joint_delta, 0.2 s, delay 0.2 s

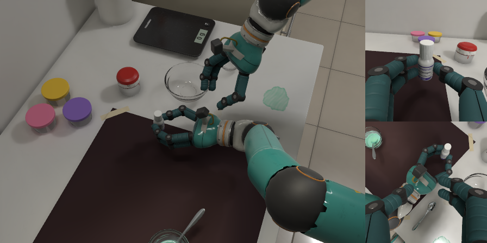R joints 151 54 -97 88 111 -59 109, 616 10 196, 35 36 -86, 72 -70 -1, 39, tips 0 -29 146, 12 27 147, -12 27 147. L joints 139 37 -124 96 -162 74 41, 736 48 75, 98 5 -18, 5 -100 -1, 20, tips 0 18 145, 12 -19 146, -12 -19 146. Torso joints 283. Camera 482 519 852, 22 -52 -82, -94 -35 -3

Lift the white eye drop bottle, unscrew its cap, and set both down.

R485458495478483522517501t500500500i500500500m500500500 L540507502664524635539485t500492498i500505499m500505499 T498
